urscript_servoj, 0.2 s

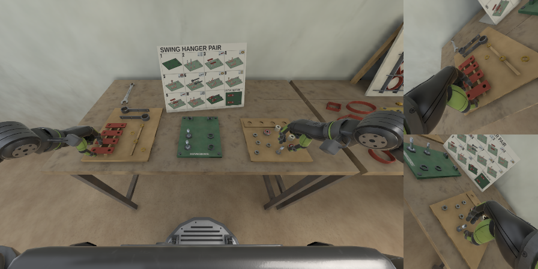R joints 98 93 -98 132 78 -51 17, 384 -311 66, 7 2 -100, 91 42 7, 22, tips 15 28 124, 24 65 125, 6 66 125, -10 40 66, -21 39 59. L joints 68 99 -76 127 64 -50 40, 388 399 38, 3 1 -100, -100 0 -3, 21, tips 15 -21 124, 15 -72 126, 6 -43 75, -10 -40 66, -22 -39 60. Torso joints 328. Base. Head 0 50. Camera 97 0 462, 64 0 -76, 0 -100 0
servoj([1.7132, 1.6316, -1.7152, 2.2973, 1.3549, -0.8873, 0.3025]) # right
rq_move(196) # right
set_thumb([0.015, 0.028, 0.124]) # right
set_index([0.024, 0.065, 0.125]) # right
set_middle([0.006, 0.066, 0.125]) # right
set_ring([-0.010, 0.040, 0.066]) # right
set_little([-0.021, 0.039, 0.059]) # right
servoj([1.1915, 1.7252, -1.3275, 2.2230, 1.1135, -0.8677, 0.6905]) # left
rq_move(198) # left
set_thumb([0.015, -0.021, 0.124]) # left
set_index([0.015, -0.072, 0.126]) # left
set_middle([0.006, -0.043, 0.075]) # left
set_ring([-0.010, -0.040, 0.066]) # left
set_little([-0.022, -0.039, 0.060]) # left
set_torso([0.328])
set_base([0.000, 0.000, 0.0000])
set_head([-0.0008, 0.8708])

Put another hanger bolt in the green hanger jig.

servoj([1.6785, 1.6144, -1.7400, 2.2926, 1.2996, -0.8439, 0.3328]) # right
set_thumb([0.015, 0.029, 0.124]) # right
set_ring([-0.010, 0.040, 0.065]) # right
set_little([-0.022, 0.039, 0.059]) # right
rq_move(199) # left
set_little([-0.021, -0.039, 0.060]) # left
set_base([0.000, 0.000, 0.0001])
